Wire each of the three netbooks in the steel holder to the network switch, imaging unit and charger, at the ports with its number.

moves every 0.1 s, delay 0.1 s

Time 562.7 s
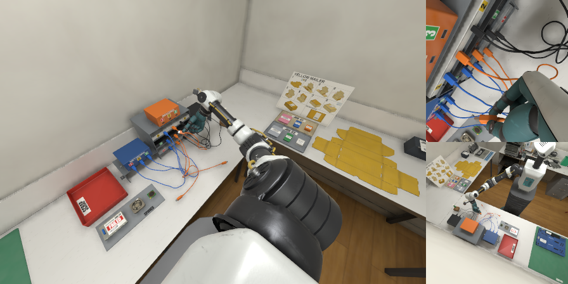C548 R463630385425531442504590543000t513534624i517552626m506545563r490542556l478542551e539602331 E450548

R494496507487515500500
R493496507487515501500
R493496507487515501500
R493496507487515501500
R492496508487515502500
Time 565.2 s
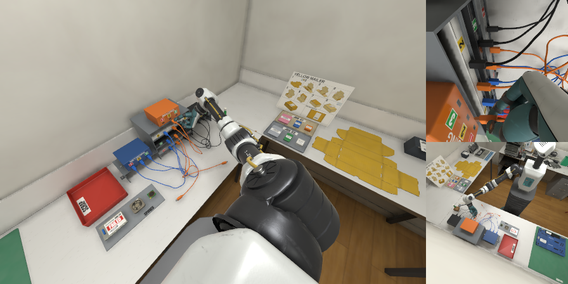C548 R450628401401506484508599486000t513534624i517552626m506545563r490542556l478542551e526599334 E450548

R497498500495502498500t506528488i505471485r500501499
R497497501497501499500
R497498501
R497498501
R497498501
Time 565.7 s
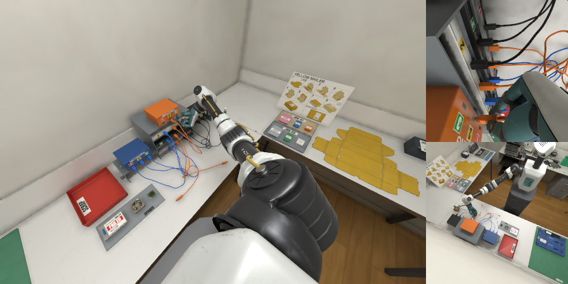C548 R448628402401507486510597480000t513534624i517552626m506545563r490543556l478542551e521597336 E450548

R497497501500500499500
R497497500499500499500
hold
R498496499
hold
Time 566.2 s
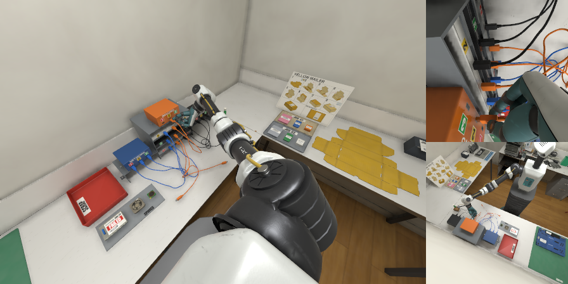C548 R447628403401508485511597478000t513535624i517553626m506545563r490543556l478542551e518595337 E450548

hold
hold
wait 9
R497496500501502500500t508537481i508461476
R496494501502503500500t509539479i509459473
R495493501501504500500t509540479i509458473
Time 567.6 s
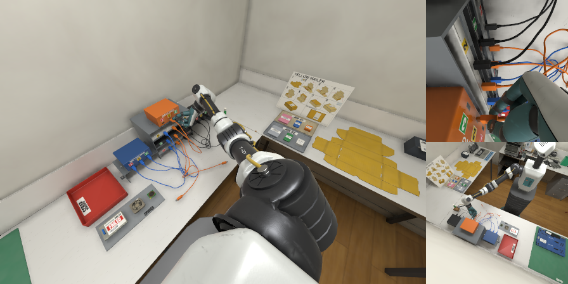C548 R447628404401508487511597479000t512536624i517553626m506545563r490543556l478542551e518595336 E450548

R495492501500503500500i510458472
R495493501500502500500t510538480
R495494501501501500500t508539479i510456472
Rt508538479
Ri510455471
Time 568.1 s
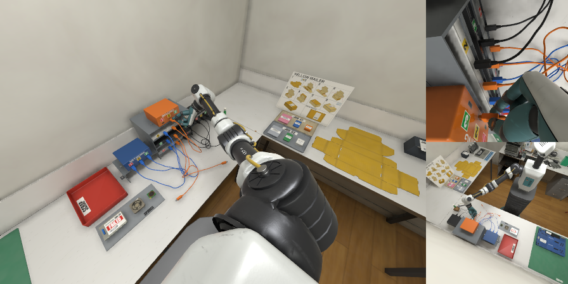C548 R447627404401510490512597478000t512539623i516556627m506545563r490543556l478542551e518596336 E450548

hold
hold
hold
hold
hold
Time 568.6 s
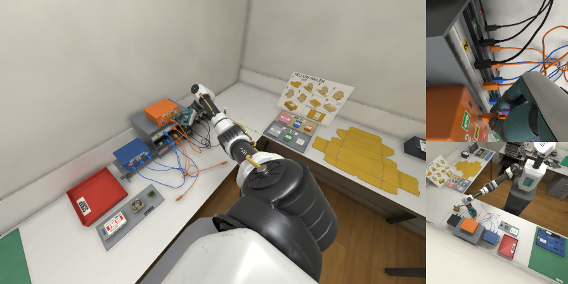C548 R447627404401510490512597478000t512539623i516557627m506545563r490543556l478542551e518596336 E450548

R494495500498502497500t509539476i511451467
R493494500495503494500t510540475i512450466
R492493501496503494500
R493494501497502496500t510537478i512448464
R493494501499501497500
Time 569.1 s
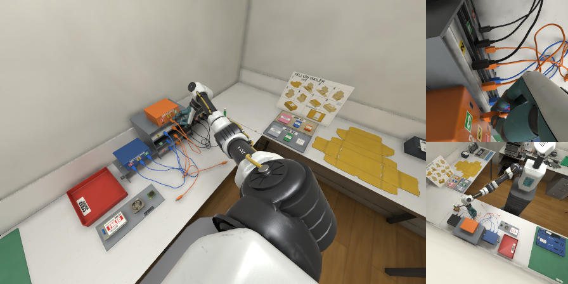C548 R446626405402517492519594473000t510543621i515559627m506545563r490543556l478542551e515594337 E450548

R493495501499501498500t511534479i513445462
hold
Rt512532481
hold
hold
R495494499500501500500
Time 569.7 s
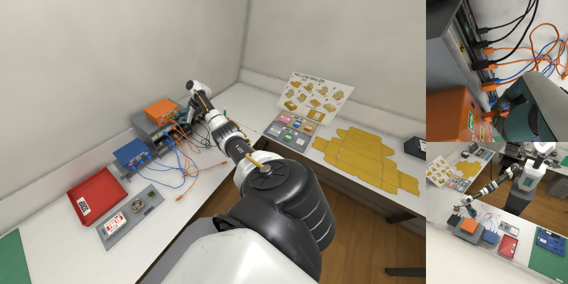C548 R446626405402520492522593471000t509545621i516561628m506545563r490543556l478542551e512593337 E450548

R496493498499501499500
R496494498500500501500
R497495498502499503500
hold
hold
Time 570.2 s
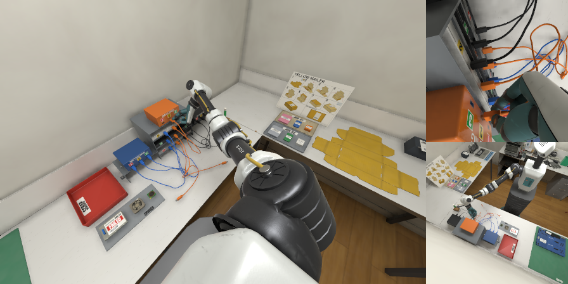C548 R446626404402520492522593471000t510544621i516560628m506545563r490543556l478542551e514593337 E450548

hold
hold
hold
hold
R496493500497501496500
R495492501494503491500
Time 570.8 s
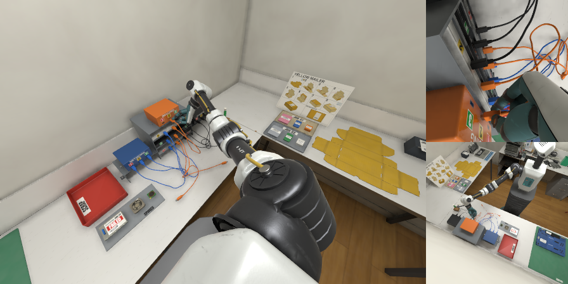C548 R446626404402520492521593471000t510544621i516560627m506545563r490543556l478542551e514593337 E450548

R493491501495503491500
R493493501497502495500
R493495501499501498500t513531481i514444461
R494496500
R494496500501501501500
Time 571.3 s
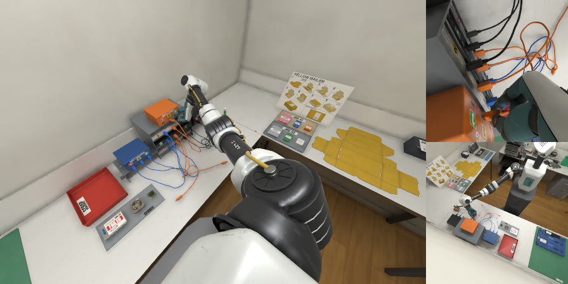C548 R445625405405531493531587463000t510545621i515561628m506545563r490543556l478542551e506587339 E450548

hold
hold
R493496501500501499500
R492496502499502497500
R491496502499502497500
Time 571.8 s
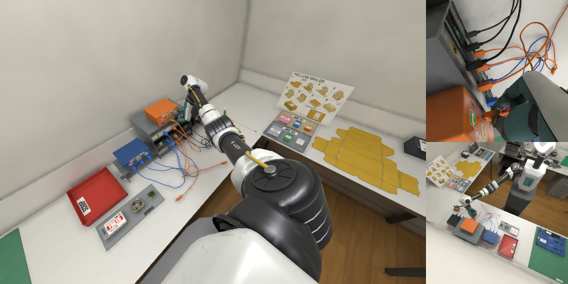C548 R445625405406532493532587462000t510545621i515561627m506545563r490543556l478542551e505587339 E450548

R491496502500502498500
Rt513529483i514443461
hold
hold
R491499502501501501500
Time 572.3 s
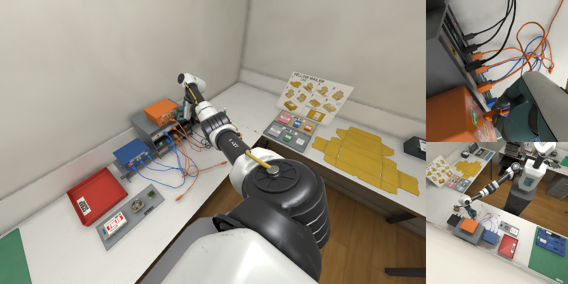C548 R445624406407536494536585460000t510546621i515562628m506545563r490543556l478542551e502584340 E450548

R490500502
R490499502501502500500
R489499502t512533479i513445465
hold
hold
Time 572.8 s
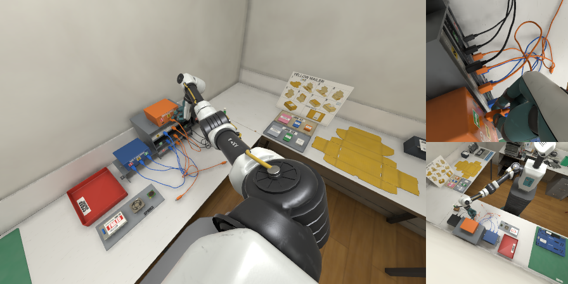C548 R444625407407537496536584460000t508548620i515563628m506545563r490543556l478542551e500583340 E450548

Rt513530481i513443464
hold
hold
hold
hold
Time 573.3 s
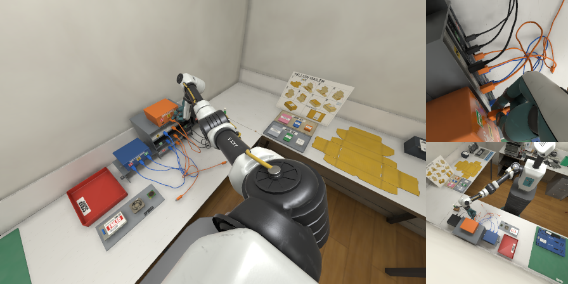C548 R444625407407537496536584460000t506550618i516562628m506545563r490543556l478542551e501583340 E450548

hold
hold
R498497497
R503497496500500500500t511521488i508454477
R503498496t504508497i502483496
Rt499500500i499501500
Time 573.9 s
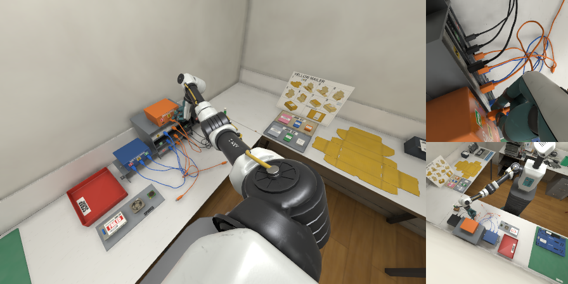C548 R446625406407537496536584459000t506549619i516562628m506545563r490543556l478542551e504585339 E450548

Rt500499500i499505500
Rt501497499i499505499
Rt505483503i499508497m500498503r500498504l500499501
Rt507482504i499506496m500497505l501498505
R501498498t506486504i499502498m500499507r500498507l500499504
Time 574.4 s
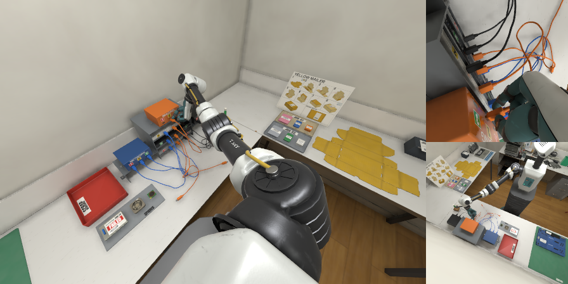C548 R446625406407537496536584460000t507542620i515568627m506544564r490542556l478541551e504585339 E450548

Rt505494502i500497500m500500506r500500504l500499503
Rt503496502i500496501m500501506r500500502l500500502
R501498498501500501500t504496502r500500502
R500499497506499505500t505495502i500496500l501500502
R500501496512499510500r500500502
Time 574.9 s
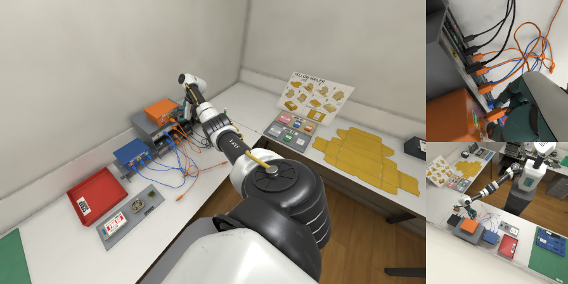C548 R446625406407536496535585461011t512530624i515568626m507543574r490541563l478540557e506588338 E450548

R501502494514499514500t505494502i500497500r500500502l500500502
R501501493515498515500t504495501i500499500
R501501493515498514500t503496501l500500501
R500502493515498513500t499500500
R500502494514498514500t498502499
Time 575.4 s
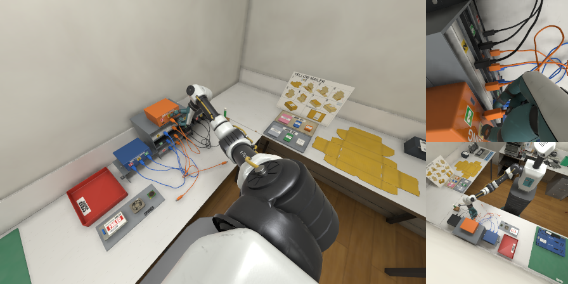C548 R446626404401517500517597482015t518525625i515566626m507543574r490541566l478540559e522600333 E450548

R501502494513498513500t497503499
R501501496509499508500
Rr500499501
R500498498501500501500
hold
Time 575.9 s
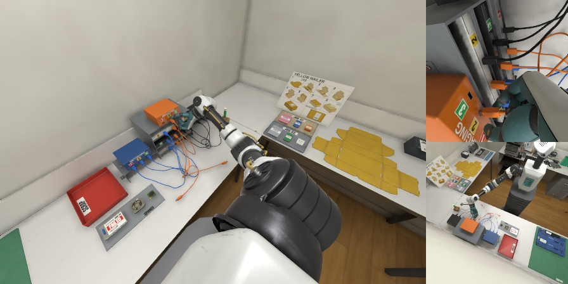C548 R446627403400500499500600500012t515527625i515566626m507543574r490540566l478539559e531605329 E450548

hold
R500498499
hold
Ri500500499
Rr499500499
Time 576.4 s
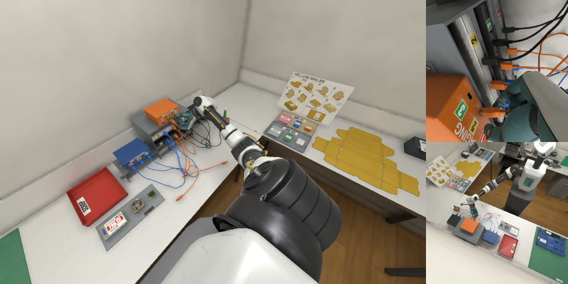C548 R446627403400500499500600500012t515527625i515566626m507543574r490540567l478539559e532605329 E450548

hold
hold
R501499499i500500501r500501500
R502501500t500505500i500498501
Ri500497501
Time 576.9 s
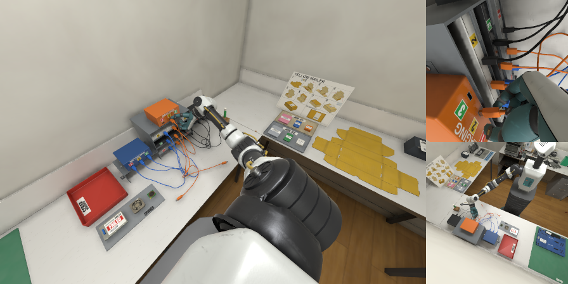C548 R446627403400500499500600500013t515527625i515566625m506543574r489540566l478539559e532605329 E450548

Rt500505500i500494500
Rt500505500i500493500
Rt500505500i501493500
Rt500505500i501493500
Rt500505500i501493500
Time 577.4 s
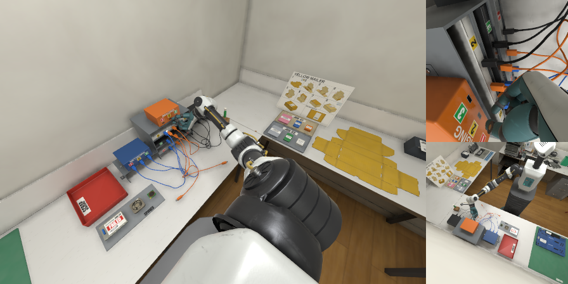C548 R447627403400500499500600500000t515536625i516558626m506543574r490541566l478540559e532605329 E450548

Rt500505500i501494499
Rt500505500
Rt500506498i501493498
Rt501509497i502490497m500500497r500500497l501500497
Rt501504498i501493498
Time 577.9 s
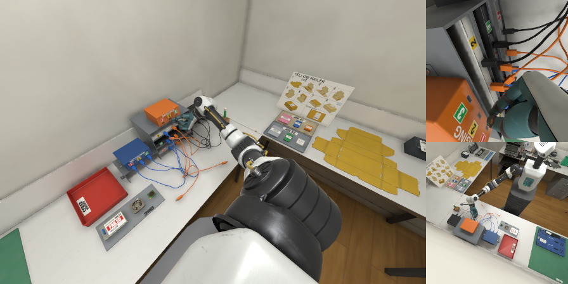C548 R447628403400500499500600500000t515541625i517552626m506543574r490541566l478540559e532605329 E450548

Rm500500497r500500497
Ri500496499m500500497r500500497l500500498
Rt500506498i500495498r500501498
R503498497501499499500t500504498i500498499
R509497493504498498500t500498499i499505500m500500502r500500502l500500502
